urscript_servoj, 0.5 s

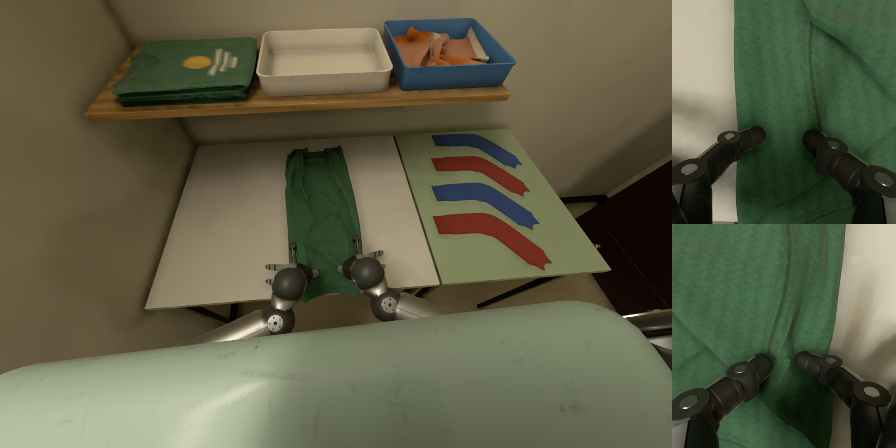R joints -1 29 -59 117 38 -75 110, 394 -94 768, 45 3 -89, 9 -100 1, 16, tips 0 -18 143, 23 99 133, 0 16 145, -23 97 134. L joints 8 28 -71 116 52 -78 108, 387 77 770, 45 -1 -89, -6 -100 -1, 28, tips 0 24 145, 23 -103 129, 0 -22 146, -23 -102 130. Torso joints 785. Base. Head -6 59. Camera 118 -7 1497, 52 -6 -86, -11 -99 0
servoj([-0.0108, 0.5004, -1.0229, 2.0502, 0.6634, -1.3152, 1.9253]) # right
rq_move(223) # right
set_thumb([0.000, -0.018, 0.143]) # right
set_index([0.023, 0.099, 0.133]) # right
set_middle([0.000, 0.016, 0.145]) # right
set_ring([-0.023, 0.097, 0.134]) # right
servoj([0.1321, 0.4937, -1.2423, 2.0218, 0.9095, -1.3657, 1.8926]) # left
rq_move(198) # left
set_thumb([0.000, 0.024, 0.145]) # left
set_index([0.023, -0.103, 0.129]) # left
set_middle([0.000, -0.022, 0.146]) # left
set_ring([-0.023, -0.102, 0.130]) # left
set_torso([0.785])
set_base([0.000, 0.000, 0.0000])
set_head([-0.1098, 1.0256])

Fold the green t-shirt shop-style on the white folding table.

servoj([-0.0176, 0.5104, -1.0453, 2.0603, 0.6777, -1.3570, 1.9244]) # right
rq_move(216) # right
set_thumb([0.000, -0.020, 0.144]) # right
set_index([0.023, 0.101, 0.131]) # right
set_middle([0.000, 0.017, 0.146]) # right
set_ring([-0.023, 0.099, 0.132]) # right
servoj([0.1651, 0.5012, -1.3041, 2.0230, 0.9408, -1.4327, 1.9046]) # left
rq_move(188) # left
set_thumb([0.000, 0.027, 0.145]) # left
set_middle([0.000, -0.023, 0.148]) # left
set_ring([-0.023, -0.102, 0.129]) # left
set_torso([0.784])
set_base([0.000, 0.000, -0.0001])
